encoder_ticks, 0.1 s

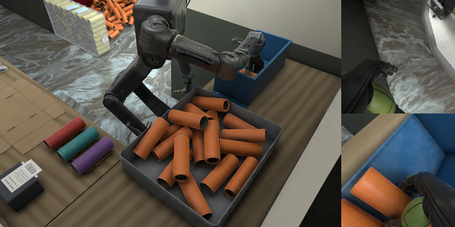R joints 76 7 -90 81 69 -75 6, 458 46 835, -7 -43 -90, 37 83 -42, 52, tips 16 13 124, 21 79 125, 4 80 125, -13 81 122, -27 78 109. L joints -8 16 -24 29 10 -25 15, 37 344 354, -68 15 -72, -73 -9 67, 96, tips 15 12 123, 21 -106 124, 4 -106 125, -13 -107 122, -28 -104 102. Torso joints 400. Base. Camera 359 -1117 1685, -19 68 -71, 97 26 -1
2912,2131,1025,2972,2833,1197,2121,52,16,13,124,21,79,125,4,80,125,-13,81,122,-27,78,109,1962,2225,1773,2372,2165,1765,2214,96,15,12,123,21,-106,124,4,-106,125,-13,-107,122,-28,-104,102,400,0,0,2048

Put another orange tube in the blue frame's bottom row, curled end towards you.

2905,2137,1022,2974,2828,1203,2119,66,15,6,124,21,88,125,4,86,125,-13,87,122,-27,87,109,1962,2225,1773,2372,2164,1764,2214,96,15,12,123,21,-106,124,4,-106,125,-13,-107,122,-28,-104,102,400,0,0,2048
